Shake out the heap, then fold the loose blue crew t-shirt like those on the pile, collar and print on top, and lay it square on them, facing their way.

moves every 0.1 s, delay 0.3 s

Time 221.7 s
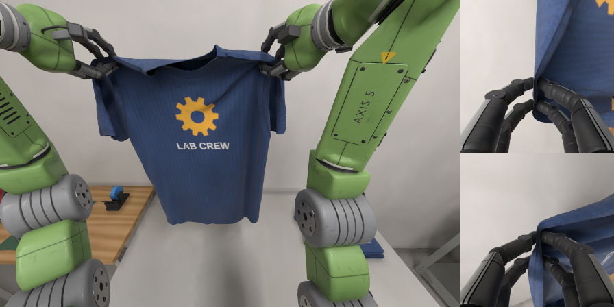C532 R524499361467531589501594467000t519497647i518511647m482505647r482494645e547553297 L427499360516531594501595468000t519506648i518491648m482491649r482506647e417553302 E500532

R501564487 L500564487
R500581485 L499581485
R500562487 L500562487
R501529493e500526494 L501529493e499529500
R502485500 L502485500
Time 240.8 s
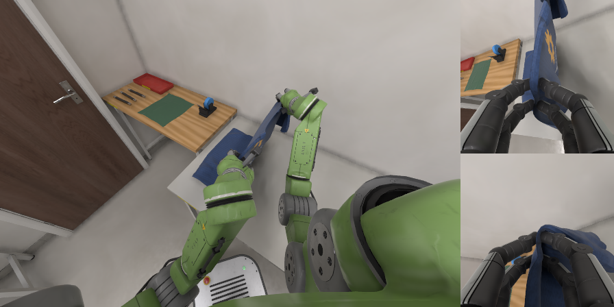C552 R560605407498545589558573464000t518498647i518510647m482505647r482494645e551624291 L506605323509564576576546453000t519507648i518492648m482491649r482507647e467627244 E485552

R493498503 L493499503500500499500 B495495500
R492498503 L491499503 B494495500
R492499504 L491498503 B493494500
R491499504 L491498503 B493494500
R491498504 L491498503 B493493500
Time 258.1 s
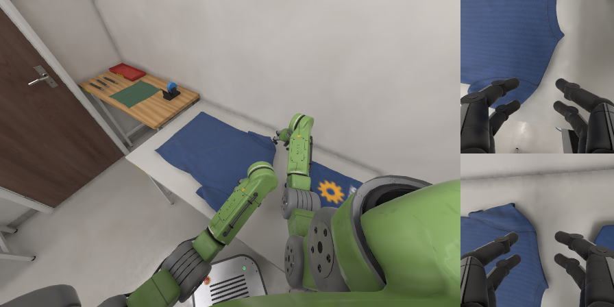C552 R573661393506590543588516455050t519467646i518533646m482533646r482467647e553622292 L518663324494598521584517448050t519533646i518467646m482467647r482533646e472624255 E485552

R497483489499497497500 L483484511500500497500
R498491493499498498500 L490491506
R499496497 L496497501500500500500
L500499499
hold
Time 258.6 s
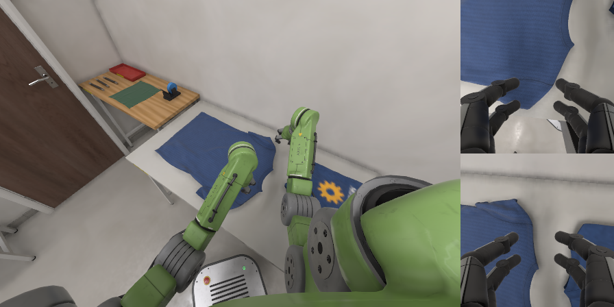C552 R572650386509590542592508462050t519467646i518533646m482533646r482467647e552621289 L508652331501598521585510448050t519533646i518467646m482467647r482533646e469622259 E485552

hold
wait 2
R499499498
hold
hold
R499499499
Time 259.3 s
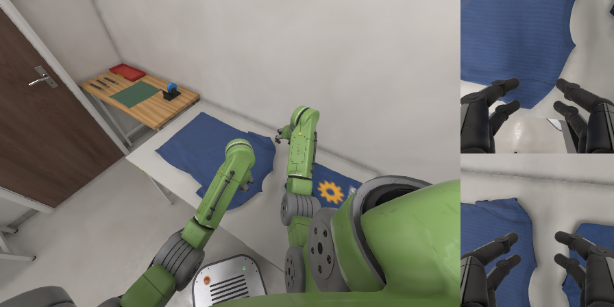C552 R572650386509590542592508462050t519467646i518533646m482533646r482467647e552621289 L508652332501598521584511447050t519533646i518467646m482467647r482533646e469622259 E485552

hold
B501502498
B504506493
B508513485
B513521476
B517529468
B522535461
B526540455
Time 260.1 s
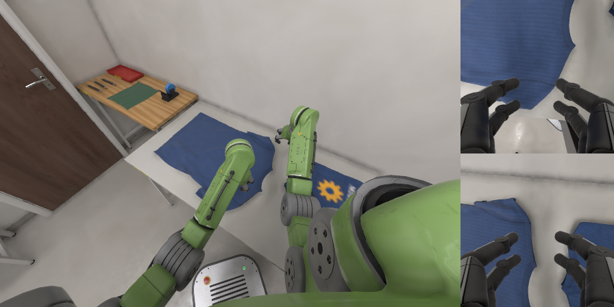C552 R571650386509590542592508462050t519467646i518533646m482533646r482467647e550621289 L507652332500598521584511447050t519533646i518467646m482467647r482533646e468622259 E485552

B529545449
B532550443
B535554438
B537556435
B539559433
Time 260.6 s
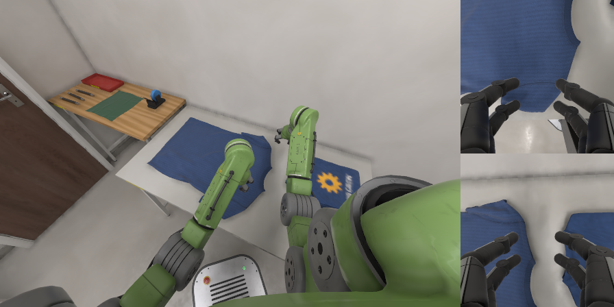C552 R571650386509590542592508462050t519467646i518533646m482533646r482467647e550621289 L508652332501598521584511447050t519533646i518467646m482467647r482533646e467622261 E485552

B540560431
B541561430
B540560430
B539559432
B538557434
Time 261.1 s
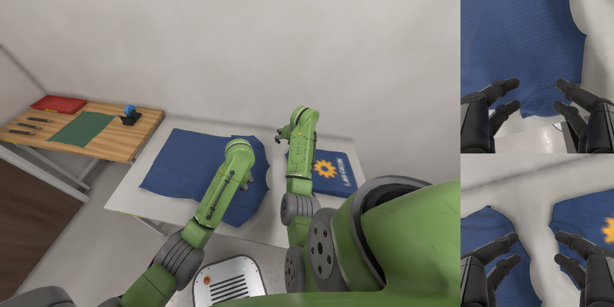C552 R572650386509590542592508462050t519467646i518533646m482533646r482467647e550621290 L508652332501598521584511447050t519533646i518467646m482467647r482533646e467622262 E485552

B536554438
B533550442
B530546447
B526541453
B522536460
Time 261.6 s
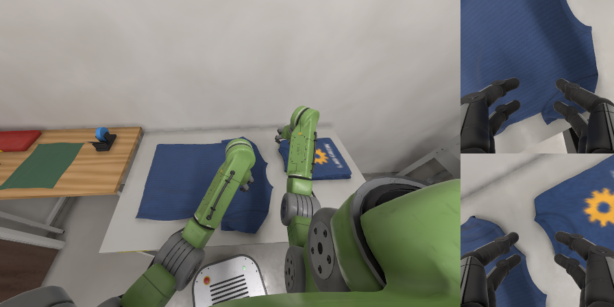C552 R572650386510590542592508462050t519467646i518533646m482533646r482467647e551621289 L508652332501598521584511447050t519533646i518467646m482467647r482533646e468622261 E485552

B518529467
B514522475
B509515483
B505508491
hold
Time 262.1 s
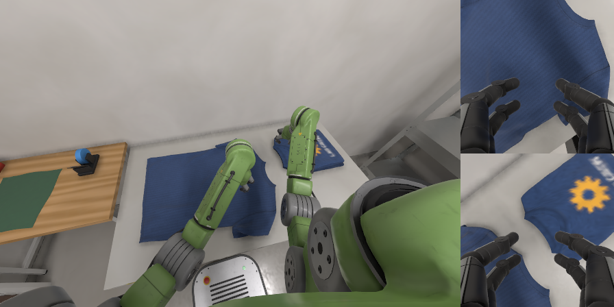C552 R572650386510590542592508462050t519467646i518533646m482533646r482467647e553621289 L509652331501598521584510447050t519533646i518467646m482467647r482533646e470622259 E485552

hold
hold
hold
hold
hold
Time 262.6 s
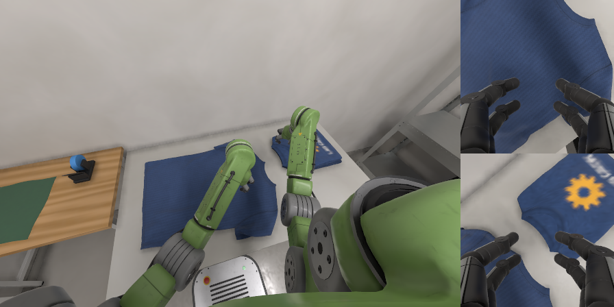C552 R572650386509590542592508462050t519467646i518533646m482533646r482467647e552621289 L508652331501598521584511447050t519533646i518467646m482467647r482533646e469622259 E485552

E510504
E531513
E554522
E561525
E547519
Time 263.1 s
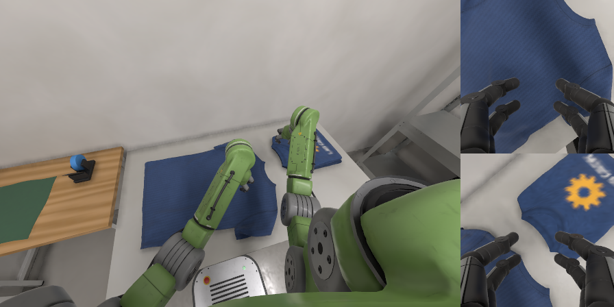C553 R573650385510590541592508462050t519467646i518533646m482533646r482467647e553621289 L509652332501598521584511447050t519533646i518467646m482467647r482533646e470622259 E485552

hold
hold
hold
hold
hold
